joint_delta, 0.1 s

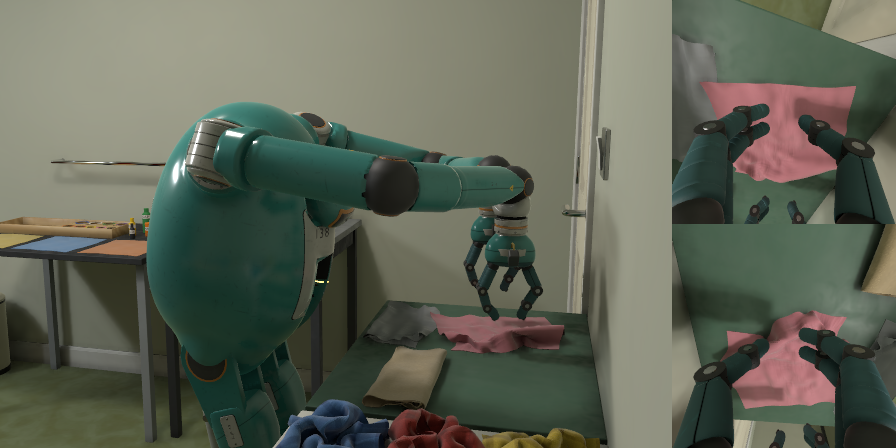R joints 84 33 -72 76 84 -86 -131, 512 -62 898, 0 0 -100, -98 -18 0, 32, tips 0 -25 146, 12 24 146, -12 24 147. L joints 71 41 -58 94 -106 96 77, 470 113 902, 2 1 -100, 97 24 2, 32, tips 0 25 145, 12 -24 147, -12 -24 146. Torso joints 487. Base. Camera 575 -1431 1299, -27 95 -17, 96 28 -1

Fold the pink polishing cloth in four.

R500497499495500501468499t500499500i500500500m500500500 L502493498492497498502499t500500500i500500500m500500500 B500500500
